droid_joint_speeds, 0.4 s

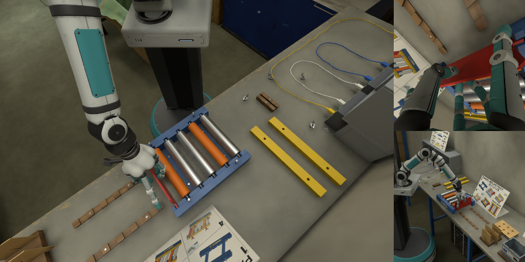R joints 0 40 105 33 25 -162, 644 60 112, 24 22 -94, -69 72 0, 19, tips 0 -17 146, 99 -32 140, 11 14 146, -10 13 147, -103 -34 137. Torso joints 744. Camera 759 256 721, -43 -10 -90, -9 99 -7

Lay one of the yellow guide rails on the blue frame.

[-0.14, -0.31, 0.05, -0.41, 0.21, 0.55, 0.79, 0.000, -0.020, 0.000, 0.006, -0.001, -0.007, 0.013, 0.018, 0.000, -0.011, 0.018, -0.001, -0.012, -0.004, -0.008, 0.000]
